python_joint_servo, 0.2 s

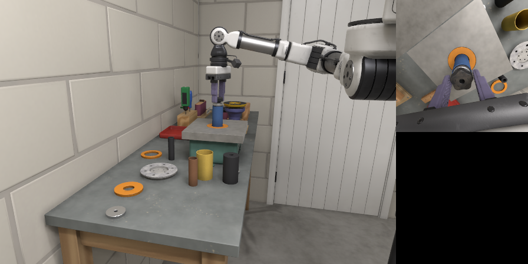R joints 66 94 -78 93 95 -102 -154, 743 -182 231, 0 0 -100, -3 100 0, 42. Torso joints 666. Base. Camera 205 700 377, 56 -78 -26, -81 -58 0
arm.servo_j([1.159, 1.641, -1.363, 1.626, 1.654, -1.774, -2.691])
arm.gripper.move(0.042)
torso.move(0.666)
base.move(0.000, 0.000, 0.000)

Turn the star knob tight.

arm.servo_j([1.159, 1.641, -1.362, 1.625, 1.654, -1.774, -2.693])
arm.gripper.move(0.000)
